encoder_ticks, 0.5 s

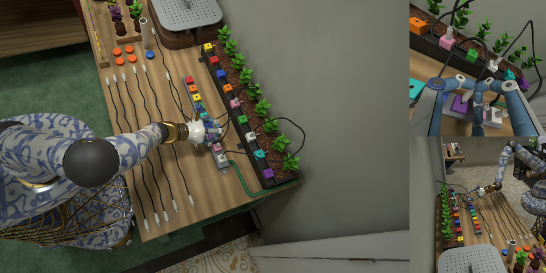R joints 47 55 45 124 3 -54 50, 655 -69 96, 93 -7 -37, -6 -100 2, 1, tips 0 -13 133, 1 2 133, -8 6 132. Torso joints 505. Base. Camera 379 -404 929, 23 36 -90, 93 -35 9
2583,2672,2559,3458,2082,1434,2612,1,0,-13,133,1,2,133,-8,6,132,505,0,0,2048

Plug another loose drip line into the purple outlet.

2584,2682,2553,3466,2071,1419,2613,0,0,-2,126,-12,-7,120,3,-2,123,505,0,0,2048
